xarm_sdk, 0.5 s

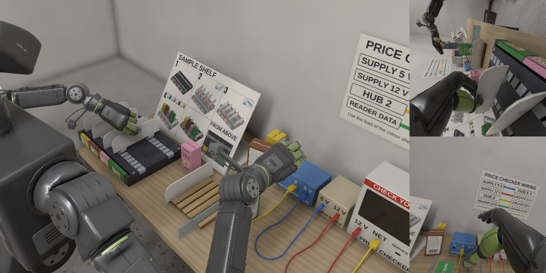R 482 -369 262, 64 26 -73, 76 -35 54, 96, tips 15 -12 123, 21 106 124, 4 106 125, -13 107 122, -28 104 102. L 491 165 113, 69 -18 -70, 22 98 -4, 0, tips 15 -40 124, 24 -54 125, 6 -53 125, -11 -43 56, -22 -42 51. Base. Camera -190 -676 887, 63 49 -61, 62 -79 0
right.set_servo_cartesian([482.3, -369.2, 262.4, 143.3, -25.1, 82.7])
right.set_gripper_position(850)
right.move_thumb(15.0, -12.0, 123.1)
right.move_index(21.1, 105.7, 124.2)
right.move_middle(4.0, 106.2, 125.3)
right.move_ring(-12.5, 106.7, 121.6)
right.move_little(-28.2, 104.4, 102.2)
left.set_servo_cartesian([491.2, 165.1, 112.9, -176.4, 45.8, 170.1])
left.set_gripper_position(0)
left.move_thumb(14.7, -40.4, 124.2)
left.move_index(23.7, -54.0, 125.2)
left.move_middle(5.7, -53.4, 125.0)
left.move_ring(-10.6, -42.7, 55.9)
left.move_little(-22.3, -41.6, 50.6)
base.move(0.0, 0.0, 0.0)

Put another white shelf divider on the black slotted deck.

right.set_servo_cartesian([482.2, -368.8, 262.4, 143.3, -25.2, 82.7])
right.move_thumb(14.9, -11.9, 123.1)
right.move_ring(-12.6, 106.7, 121.6)
left.set_servo_cartesian([491.4, 163.7, 112.8, -176.4, 45.8, 170.1])
left.set_gripper_position(1)
left.move_thumb(15.6, -54.1, 119.3)
left.move_index(22.1, -48.1, 122.7)
left.move_middle(5.6, -46.8, 122.1)
left.move_ring(-10.8, -42.9, 55.7)
left.move_little(-21.7, -41.6, 50.9)
